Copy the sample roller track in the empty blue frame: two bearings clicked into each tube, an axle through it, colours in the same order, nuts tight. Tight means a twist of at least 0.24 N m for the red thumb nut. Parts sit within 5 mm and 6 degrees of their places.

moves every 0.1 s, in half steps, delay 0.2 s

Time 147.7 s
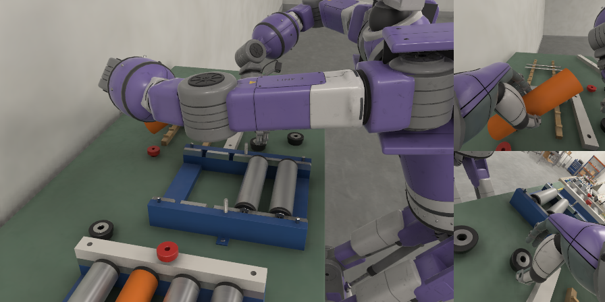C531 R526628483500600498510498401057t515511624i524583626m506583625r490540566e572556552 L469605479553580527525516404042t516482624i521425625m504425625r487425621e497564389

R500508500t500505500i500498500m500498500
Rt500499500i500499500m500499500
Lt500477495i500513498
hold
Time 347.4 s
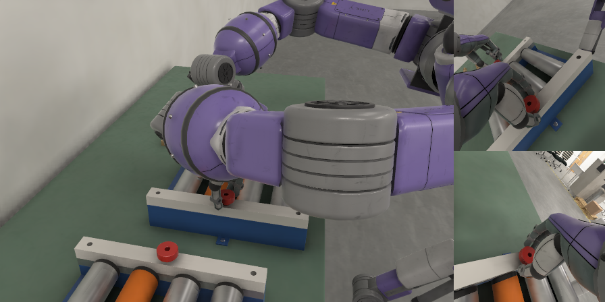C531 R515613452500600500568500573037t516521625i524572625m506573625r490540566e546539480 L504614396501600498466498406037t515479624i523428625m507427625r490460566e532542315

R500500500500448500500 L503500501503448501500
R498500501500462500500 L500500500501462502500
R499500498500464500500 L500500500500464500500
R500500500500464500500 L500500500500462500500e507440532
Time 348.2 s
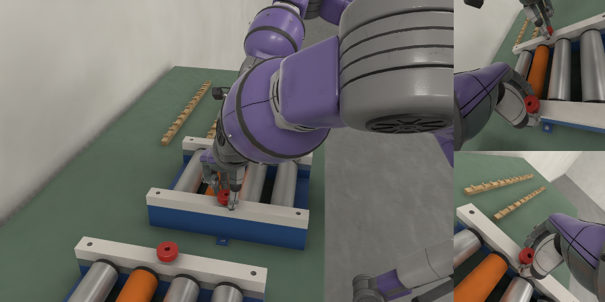C531 R515614452500600500493500600037t516521625i524572625m506573625r490540566e550534485 L504614395500600500545500411037t515479624i523428625m507427625r490460566e537524317

R502500499500462500500 L497500499500458500500e494552476
R500500500500458500500e516502528 L498500501500456500500e491550484
R500500500500436500500 L500498500500436500500e482552503
R501500502500410500500 L500500500500408500500
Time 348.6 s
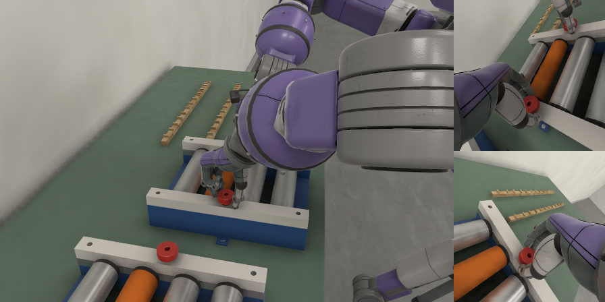C531 R515614451500600500467500594037t516521625i524572625m506573625r490540566e552532488 L504614395501600500567499426037t515479624i523428625m507427625r490460566e537531312

R501500502500400500500 L499500503499398503500
R502500499497398499500e570520583 L500500504498398501500e454498591
R502500499498412501500e570534579 L501500502500412500500
R501500502498436501500 L502500499498434501500
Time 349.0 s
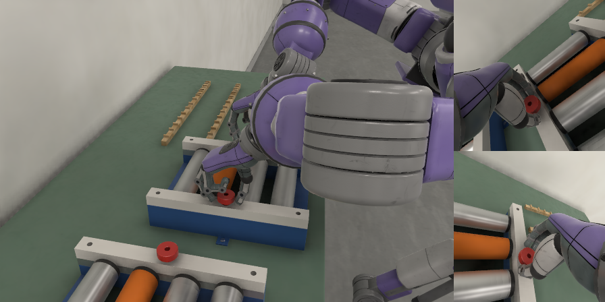C531 R515614452500600501419500558037t516521625i524572625m506573625r490540566e561532500 L504614395500600500598500478037t515479624i523428625m507427625r490460566e530539318

R500500500498464501500 L502502499497462499500
R498498501498488501500
R500500500500498500500
Rt499503500i500497500m500498500 Lt500498500i500501500m500503500
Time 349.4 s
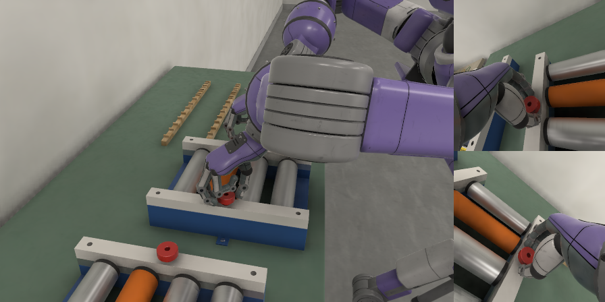C531 R515613452500600500401500512037t516521625i524572625m506573625r490540566e572537511 L504614396500600501596500528037t515479624i523428625m507427625r490460566e525539332

Rt499506500i500495500m500495500 Lt500495500i500504500m500505500
Ri500495500m500495500 Lm500506500
Rt500500499i500496500m500495500 Lt499496500i500504500m500505500
Rt501507498i499497499m500498499 Lt499501500i500504500m500501499
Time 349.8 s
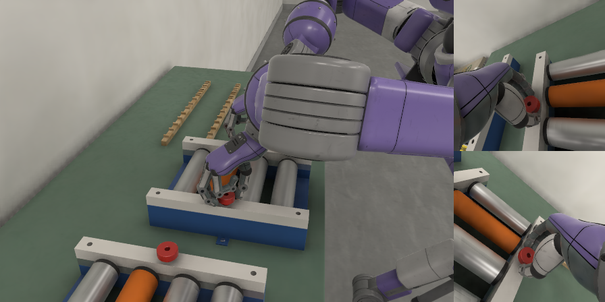C531 R516613452500600500401500511031t515524625i524569625m506570625r490540566e573537512 L504614396500600500596500529031t516476624i523430625m507430626r490460566e525539332

Rt502518495i499493498m500494497r500500498 Lt500492498i500503499m499505498
Rt502528491i498489496m499490495r500500497 Lt502480494i499507498m499510496r500499498
Rt502529491i498488497m499489496 Lt502475492i499509497m499512495r500500497
R498500501i498487496m499488496r500500497 Lt501481495i499507499m500510497r500500497
Rr500500497 Li499508498r500500497
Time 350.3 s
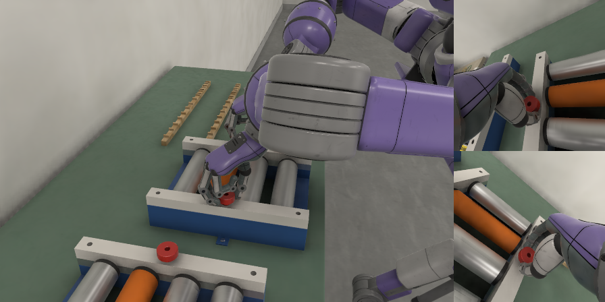C531 R516614452500600500401500511026t515526624i524567625m506567624r490540563e573537512 L504614396500600500596500528027t516474624i523432625m506432625r490460564e525539332

Rt502526491i499488496m500489496 Lr500500497
Rt502524492i499489497m500490496r500500497 Lr500500497
Rt501523493i499490497m500491497
R498500501500502500500t501522494i498491498m500492497r500501497 L500500500500502500500t501483495i499507498r500499497
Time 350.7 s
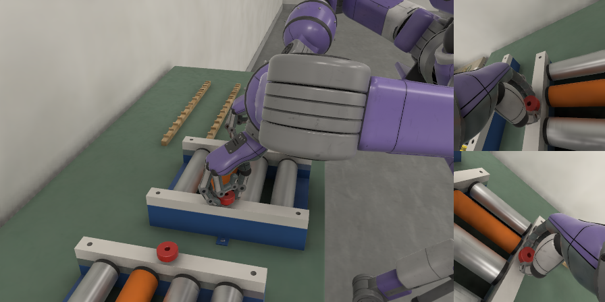C531 R516614451500600500401500511026t515526624i524566625m506567625r490540560e572537512 L504614396500600500596500528026t516474624i523433625m506432625r490460561e525539332

R498500501500522500500t501521494 L499500498500522500500
R498500501500548500500t501520494 L499500498500546500500e516496456
R498500501500574500500t501519494i499492497m500493497r500501499 L499500498500574500500r500499499
R498500501500594500500t501519495i499492498 L500500500500594500500t500480494i499508498m499510496e540496416
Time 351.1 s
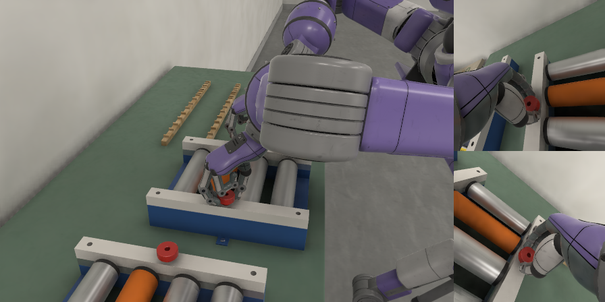C531 R516613452500600500402500517026t515526624i524567625m506567625r490541557e571537510 L504614396500600500598500522026t516474624i523433625m506432625r490459557e525539330

R498500501500602500500r500501499 L500500500502602499500t500477493i499510498m499511496r500499499
R498500501502602499500t502523493i499490497m500491497 L500500500502602499500t500475492i499511497m500512495r499499499e544496429
R498500501502586499500 L500500500502586499500
R498500501502568499500t503522493i499491497e469506457 L500500500502570499500t500476492e519476483
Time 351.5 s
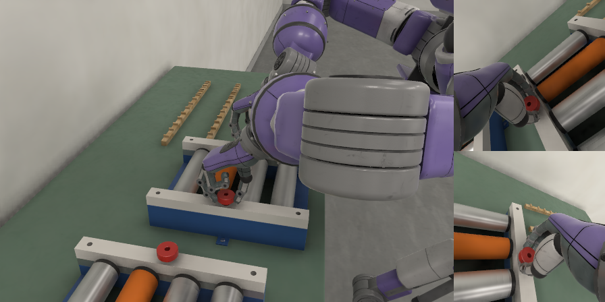C531 R515614451500600499439501579027t514526624i524566625m506568625r490543556e555538495 L504614396501600499587499451026t517474624i523433625m506433625r490458556e535538312

R501500502502558499500t504522494e478488457 L500500500502560499500i499510497
R501500502501556502500 L500500500500556500500t500477493m499512496
R501500502500556500500e485492469 L497498499501556502500e501518491
R499500503500554500500e487484469 L498500501501556502500e496554484
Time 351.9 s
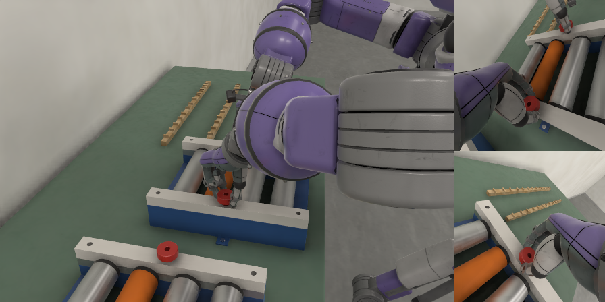C531 R515614451500600500487500599026t513526624i524566625m507568625r490543556e550538487 L504614395501600500551499414026t515474624i524433625m507432625r489457556e537534311

R498500501502554499500t505521494i498492498m499491497 L498500501500556500500t501479493i499508498m500511496e493568483
R500500500500560500500 L498500501500562500500t500480494m500510496e486572497
R501500502500578500500t505520494 L498500501500578500500e477572518
R498500501500594500500 L500498500500594500500
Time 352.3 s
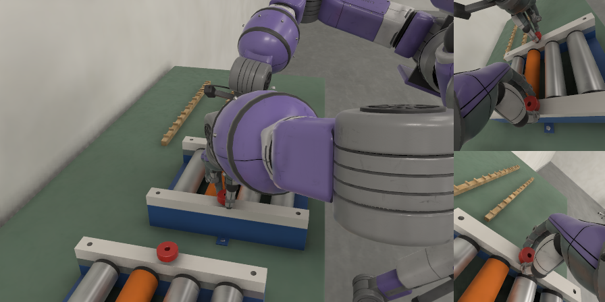C531 R515614451500600500523500597026t513526624i524566625m507568625r490543556e548537482 L504614395500600500518500402026t516474624i524433625m506433625r489457556e536543308

R498500501500600500500t503520494 L500500500499604498500e456530566
R501500502498604501500 L500500500499608498500
R501500502498604501500t503520494i499490497 L499498503500606500500e459510587
R500500500500606500500 L501498502500608500500
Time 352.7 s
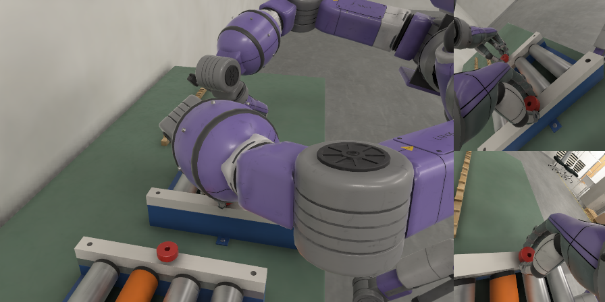C531 R515614451500600500579500562026t515526624i524567625m506568625r490543556e546542481 L504614395500600500452500412026t516474624i524433625m507433625r489457556e530554316

R500500500500604500500 L501500502498606501500e470496593
R500500500500604500500 L501498502498606501500e474490593
R500500500501606502500 L501498502498608501500e482490586
R502500499499604503500 L501498502496606502500e490486574
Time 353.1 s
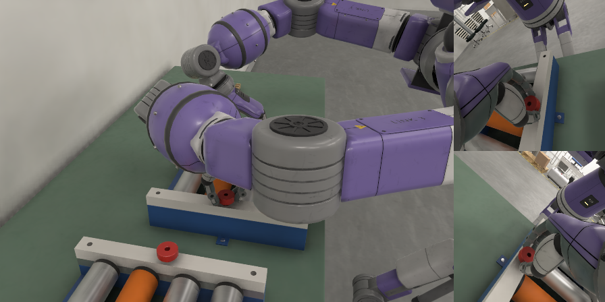C531 R515614452500600500597500477026t514527624i525567625m506568625r490543556e550546490 L504614395500600501402500482026t517474624i524433625m507433625r489457556e521555339

R502500499498606501500t508519495 L502498499496608502500t496478493i498510497e495468565
R499500498498600501500 L501498497496602502500e499464548
R498500496498584501500t513518495i497492498 L498498496498584501500t493479493i499512497m500508497e500464537
R497498497498562501500t510513498i498495499m499493498 L498498496497562499500t494485496i500509498m500505498
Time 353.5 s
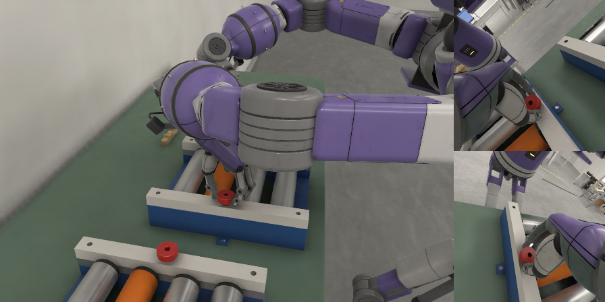C531 R516614452500600500560500420025t508528623i525565625m507568625r490543556e559546502 L504614396500600501413499549025t521473624i524432625m506435625r489457556e520551350

R500500500500532500500t503504500i500498500m500499500 L498498494498534501500t497496500i500503500m501501500e501486508
R503500501500512500500t501499500i500499500m500503501 Lt498501500i500499500m501499500
Rt502498500i500500499m501504501 Lt497502500i500499500m501497500
Rt502498500i500501499m500504500 Lt498502500i500497500
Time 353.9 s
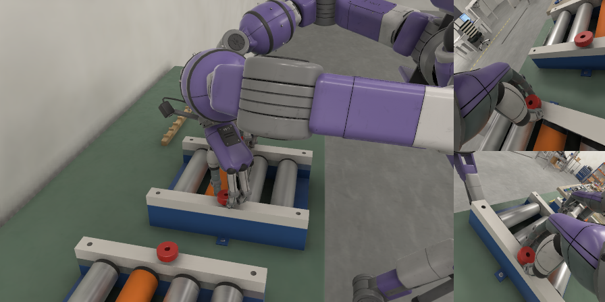C531 R515613451500600499519499402024t507527623i526567625m506567625r490543556e567544509 L504614396500600500444500583025t524473624i523431625m505436625r489457556e520546355

Rt502498500i500502500m500504500 Lt499502500i500497500m500498500
Rt502497500i500504500m500503500 L501500502t499502500m500497500
Rm500501500
Rt502497500i499502500r500499502 Lt497501500m500497500r500501503
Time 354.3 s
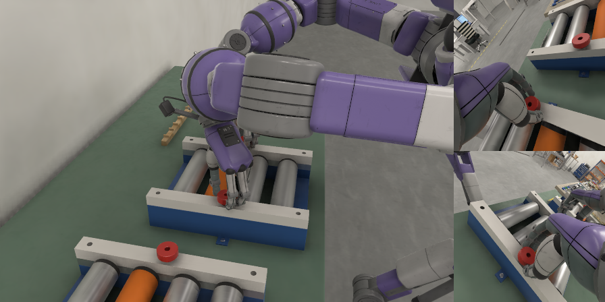C531 R515613452500600499517499401031t507524623i526568625m506571625r490543556e568544510 L504614395500600500445500584031t522477624i523429625m506432625r489457556e520546355

Rt504498501i499501501r500499505 Lt496501500r500501505
R500500500500496500500t505499501i498501501r500499505 L500500500500496500500t496501500m501498500r501501505
R500500500500480500500r500499506 L500500500500482500500t497501500r501501506
R500500500500460500500t503500500i499501500r500499505 L500500500500462500500t498501500i500499500r500501505
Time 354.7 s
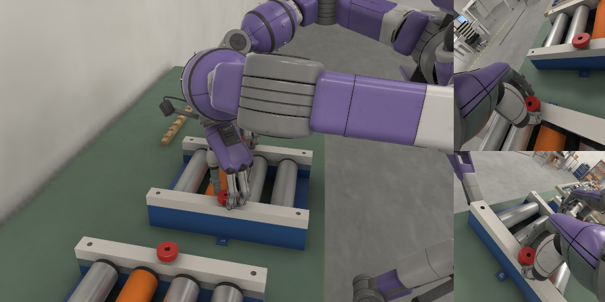C531 R515613452500600500517500402037t511521624i525572625m507573625r490542559e568544510 L504614396500600500445500583035t518478624i523428625m506428625r489458559e520546355

R500502500500442500500r500499504 L499500498500442500500r500501504e498508490
R497500499502430499500 L499500498500430500500
R499500498502426499500r500500501 L498500501502426499500e501506471
R499500498500424500500 L500500500502424499500t499500500
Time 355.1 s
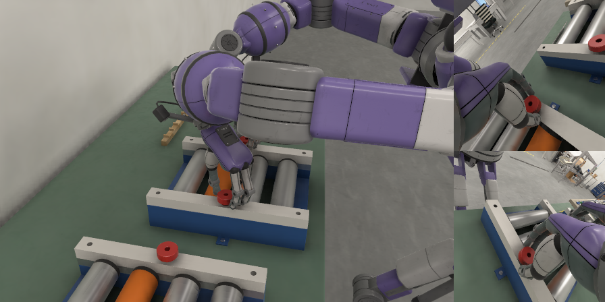C531 R516614452500600499549499413037t515521624i524573626m506573625r490540565e560546503 L504614395500600499421500561037t516479624i523427625m507427625r490460565e520548352

R500500500500440500500 L499500498500440500500
R500498500502458499500 L500500500500458500500
R500500500502476499500 L501500502500476500500
hold
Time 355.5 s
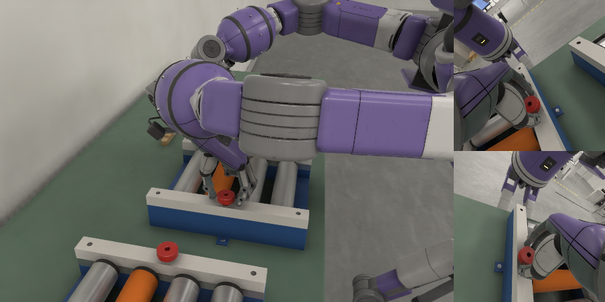C531 R515614451500600499583499444037t515521624i524573626m506573625r490540566e554547496 L504614395500600500402500519037t515479624i523427625m507427625r490460566e520549347

hold
Rt500503500i500496500m500497500 L500500500t500497500i500503500m500503500
Rt500509500i500490500m500491500 Lt500491500i500508500m500508500
Rt500512500i500487500m500488500 Lt500488500i500511500m500511500
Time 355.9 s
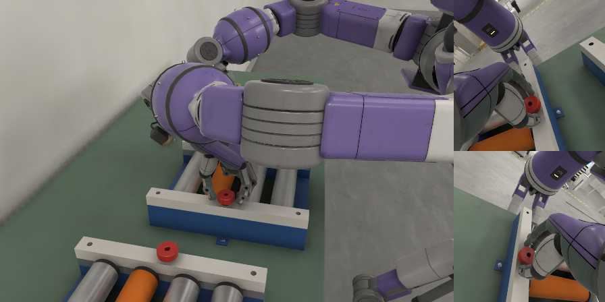C531 R515614451500600500588499453037t515521624i524573626m506572625r490540566e552547494 L504614396500600500400500508037t515479624i523427625m507427625r490460566e520550345

Rt500505500i500497500m500495500 Lt500497500i500506500m500505500
Rt501507498i499496498m500498498 Lt501489497i499503499m499502498r500500499
Rt502518494i498491496m499493496r500500497 Lt502478493i499507497m499507496r500500497
Rt503528490i498486495m499488494 Lt503471489i498511496m499510495
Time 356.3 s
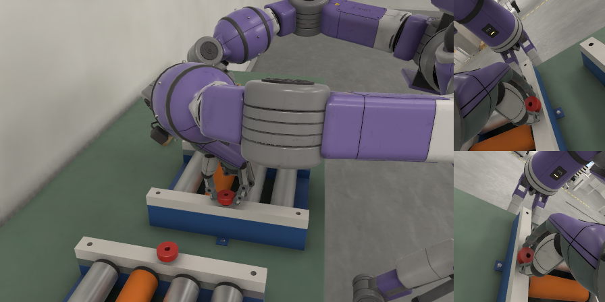C531 R516613451500600500588500453028t514524625i525567626m507567626r490540566e552547494 L504614396500600500400500509028t515476625i524433626m507433626r490460566e520549345

Rt503528490i498485495m499487494r500500497 Lt503473490m500511495r500500497
Ri497484495m500486494r500500497 Lt503472490i498515496m500514495r500500497
Rt504527491
Rr500500497 Lr500500497
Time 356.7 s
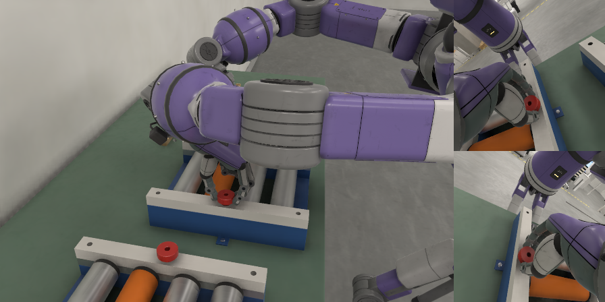C531 R515614451500600500588499453026t514526624i524567625m506567625r490540562e552547494 L504614396500600500400500509025t515473624i523432625m506433624r490460562e520550345

Rm499486495r500500497
Lt503471490r500499497
R501498502500506500500r500501498 L502500499500506500500
R501500502501528502500 L502500499500528500500e499492518
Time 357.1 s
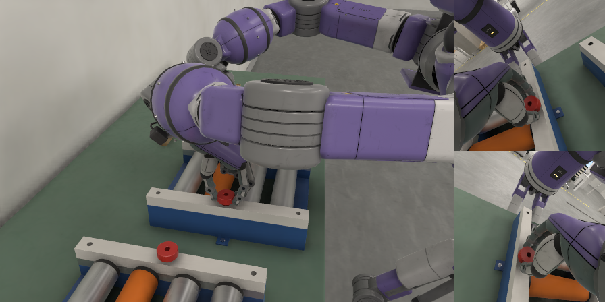C531 R515614451500600500588499453026t514526624i524567625m507567625r490540559e552547494 L504614396500600500400500509025t515474624i524433625m506434625r490460559e520550345

R500500500501548502500 L500500500500548500500r500499499
R500500500498558501500t508527490r500501499 L500500500500558500500
R497500499498556501500e530490535 L499500498500556500500t498471490m500511496r500499499
R497498499500532500500 L498500496500532500500t494471489r500499499
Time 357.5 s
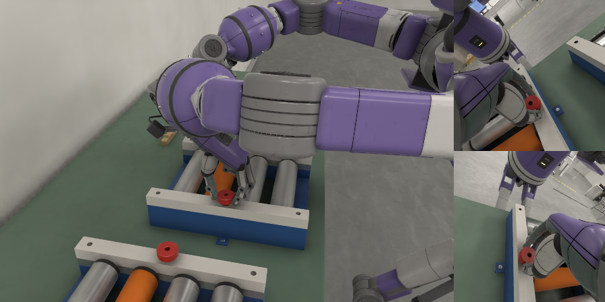C531 R516614452500600500570500429025t509527624i524565625m507568625r490542557e557547500 L504614396500600500408500538024t522473624i523432626m506435624r490458557e520549350

R497498497500512500500t513527491i498487496m499484494r499501499 L498500494498512501500t490472489i499516495
hold
Lt488472489
R497500497501506502500t515527491i496487496m499483493 L498500494500508500500t487472489
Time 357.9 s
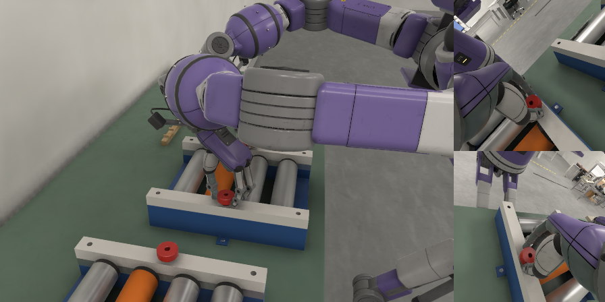C531 R516614452501600500559500419024t509527623i525564625m507568626r490543556e559546502 L504614396500600500414500551024t524473624i523432626m505436625r490457556e520548352

R497500497501528502500 L498500496500528500500e501490508
R497498497500544500500 L498500496500544500500t486472489
R497498499498534501500t516528490 L499500498500534500500
Lt485472489i499513496
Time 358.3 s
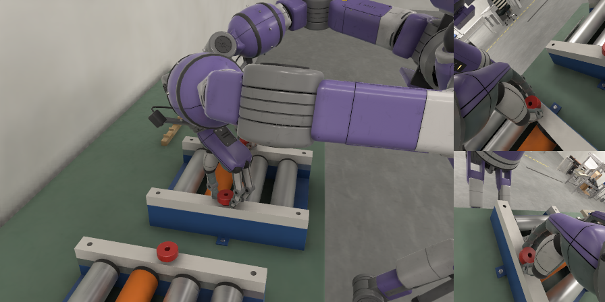C531 R516614452501600500545500411024t509527623i525564625m507568625r489543556e562546505 L504614395500600500424500565023t523473624i523434625m505435625r490457556e520547353

Rt518528490
hold
Rt514520494i497490497m498488495 Lt489480494i499509498m501508497
Rt504506499i499497499m499496499 Lt496494499i499503499m500503499
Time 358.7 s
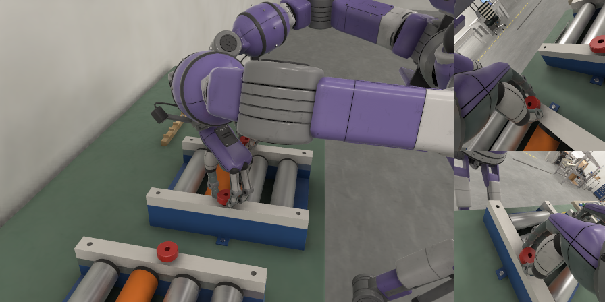C531 R516614452501600500541499409025t510527624i525564625m507568625r489543556e563546506 L504614395500600500427500568024t522473624i524434625m505435625r490457556e520547354

Rt499500500i500501500m500501500 Lt500501500i500499500m500499500
Rt500499500m501501500 Lt500501500i500499500
Rt500498500i499502500m501502500 Lt498502500i500498500m500498500
Rt500498500i499501500m500502500 Lt498502500i500498500m500497500
Rt501494500i499506500m500506500r500499502 Lt497506500i500494500m500493500r500501502
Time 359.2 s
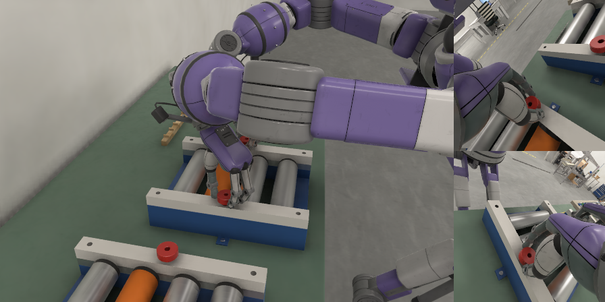C531 R516613452500600499540499408028t509525624i526567626m507569626r489543556e563546506 L504614395500600500427500569027t525475624i524432625m505434625r490457556e520547354

Rt504495500i499507499m499504499r500499505 Lt494506500i500495500m501493500r500501505
Rt505497501 Lt494503500m501496500r500501505
Ri499502500m499500500r501499505 Lt495500500m501499500r500501505
R500494500t502500500r501499505 L500492500r500501505
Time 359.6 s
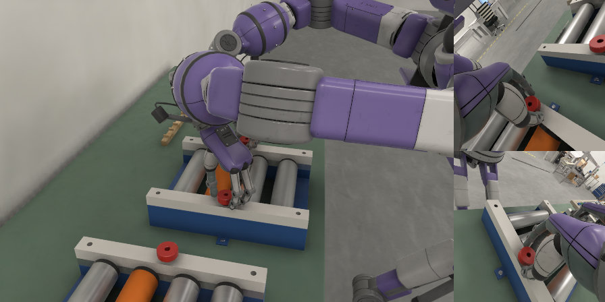C531 R515613452500600499539499408040t511519624i524573625m507574625r489542559e563545506 L504614395500600500428500569039t519481625i524427625m505426625r490458559e520547354

R501470502r500499505 L500468500m501500500r500501504
R505442507t501500500i500499500r500499503 L501442491t499500500r500501503
R519422525 L506424467e511448465
R531418543 L512418447e520426450
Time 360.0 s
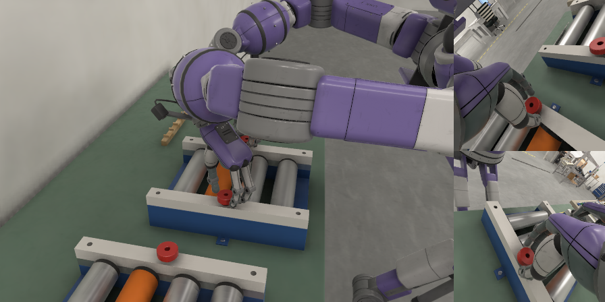C531 R515611452500600499539499408040t514519624i524574625m506574625r490541564e564544507 L504611396500600500428500569039t516480625i524426625m506426625r490459564e520546354

R538428554 L515428437e522440443
R538444554 L514442435e520466439
R529458544502500499500 L510456446e517478452
R522470532 L507470460e514484466
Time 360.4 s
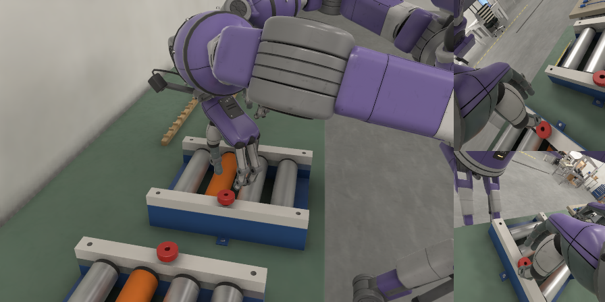C531 R521594460500600499539500408040t515519624i524574625m506574625r490540566e573538512 L506595386499600500428499569039t515480625i524426625m506426625r490460566e523533343

R511484517 L503486481
L500496496
hold
R500500500
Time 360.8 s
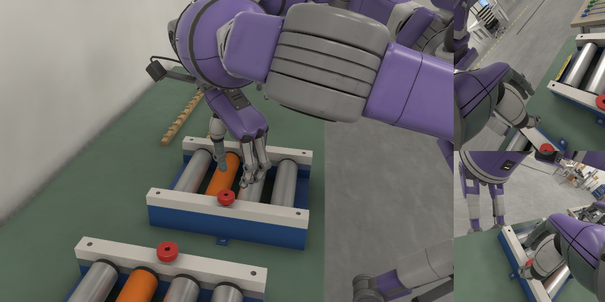C531 R526587467499600500539500408040t515519624i524574625m506574625r490540566e580536516 L508588377500600500428499569039t515480625i524426625m506426625r490460566e527530335

hold
hold
hold
hold
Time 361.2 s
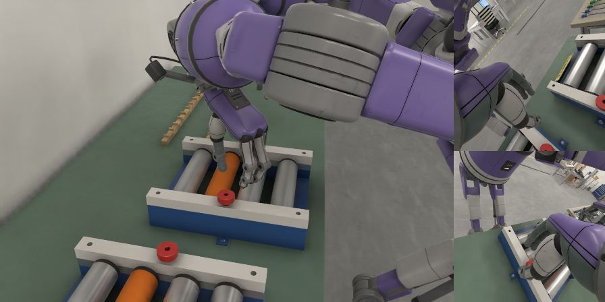C531 R527587467500600500539500408040t515519624i524574625m506574625r490540566e580536516 L508588377500600500428500569039t515480625i524426625m506426625r490460566e526530335

hold
hold
hold
hold
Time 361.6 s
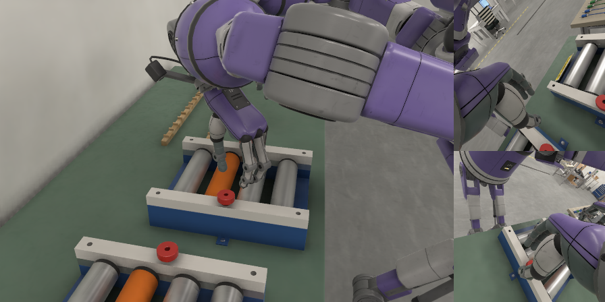C531 R526587467500600500539500408040t515519624i524574625m506574625r490540566e580536516 L508588377500600500428500569039t515480625i524426625m506426625r490460566e526530335

hold
hold
hold
hold
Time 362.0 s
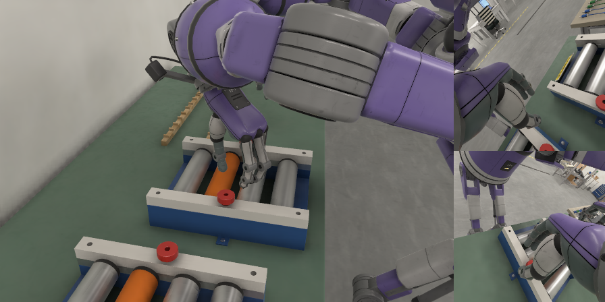C531 R526587467500600500539500408040t515519624i524574625m506574625r490540566e580536516 L508588377500600500428500569039t515480625i524426625m506426625r490460566e526530335

done
